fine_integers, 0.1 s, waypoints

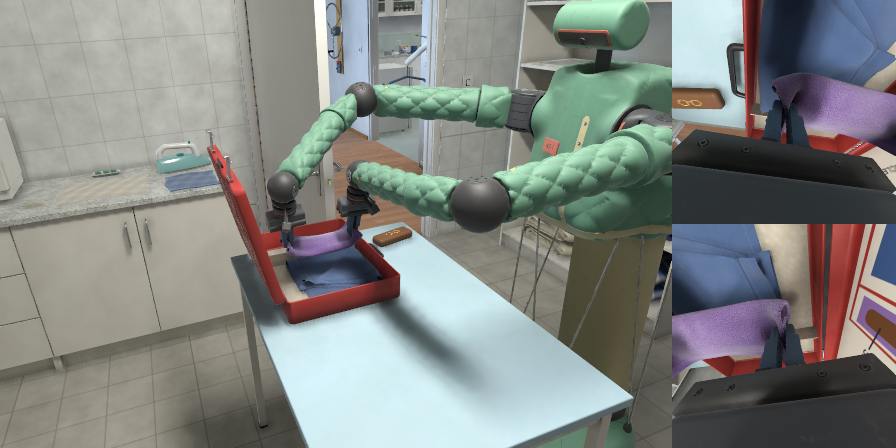R 898 -303 152, -6 -27 -96, 100 -1 -6, 7. L 684 -302 151, 5 -26 -96, 100 0 5, 8. Base. Camera 1219 1009 808, -31 -86 -41, -93 36 -4
89835,-30265,15209,21010,21025,-3560,729,68356,-30197,15145,20611,20521,-2189,823,0,0,0

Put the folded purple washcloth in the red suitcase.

89893,-39326,15266,20967,20978,-3593,604,68420,-39364,15171,20549,20498,-2291,543,13,31,-5
